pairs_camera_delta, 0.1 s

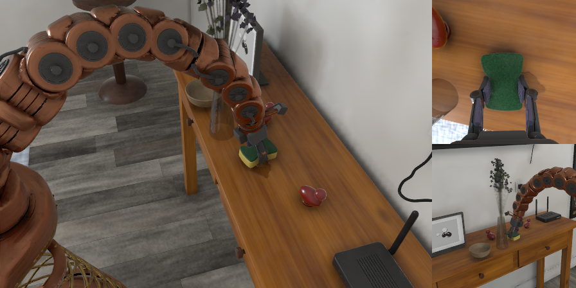R 117 21 1096, 21 57 79, 50 64 -59, 45. Camera 793, 1 -72 -69

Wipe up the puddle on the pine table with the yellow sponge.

position x=+22 y=+17 z=-16 rotation rx=+0.4 ry=+0.4 rz=-0.3 grip=-3
